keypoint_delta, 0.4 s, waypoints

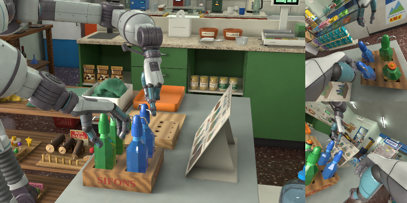R -128 488 1118, 29 95 12, 87 -32 37, 49, tips 22 23 153, 30 93 154, 6 93 154. L -8 490 1459, -6 98 21, -31 -22 93, 0, tips 36 -98 113, 29 -132 153, 8 -50 80. Camera 743, 0 32 95, 100 -1 0

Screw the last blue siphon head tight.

R500500501496501498504498502t500500500i500500500m500500500 L480501489501501499501501499t501496495i503508503m500500500
